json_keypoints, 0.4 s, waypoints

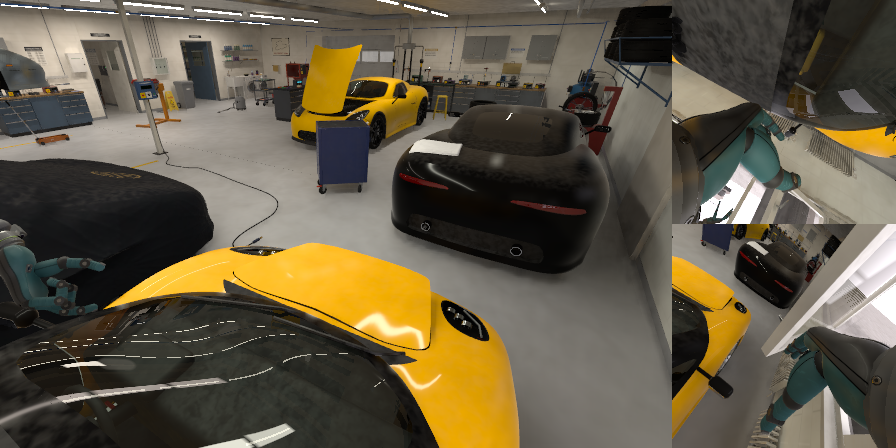R 315 -426 1721, 0 0 -100, 100 0 0, 96, tips 15 -12 123, 21 106 124, 4 106 125, -13 107 122. L 365 684 1526, 73 -64 -24, 56 35 75, 39, tips 15 -10 124, 15 -84 125, 6 -43 75, -10 -40 67. Base. Head 34 29. Camera 235 51 1917, 72 49 -49, 56 -83 0
{"right": {"points": [314.7, -426.5, 1840.7, 256.6, -426.4, 1720.7, 372.6, -426.4, 1720.7], "thumb": [14.9, -12.0, 123.1], "index": [21.1, 105.6, 124.2], "middle": [3.9, 106.3, 125.3], "ring": [-12.5, 106.7, 121.6]}, "left": {"points": [277.2, 760.8, 1555.2, 381.2, 694.3, 1548.6, 348.3, 673.5, 1504.2], "thumb": [15.3, -9.8, 124.5], "index": [15.4, -84.2, 125.4], "middle": [6.1, -43.5, 74.6], "ring": [-10.0, -40.1, 66.5]}, "base": [0.0, 0.0, 0.000], "head": [0.593, 0.508]}

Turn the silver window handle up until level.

{"right": {"points": [314.6, -426.7, 1841.1, 256.6, -426.7, 1721.1, 372.6, -426.7, 1721.1]}, "left": {"points": [277.4, 760.1, 1554.7, 381.4, 693.6, 1548.1, 348.5, 672.8, 1503.7], "thumb": [15.3, -9.5, 124.5], "index": [15.4, -84.4, 125.4], "middle": [6.2, -43.5, 74.7], "ring": [-10.0, -40.1, 66.6]}, "base": [1.7, -55.6, -0.130]}
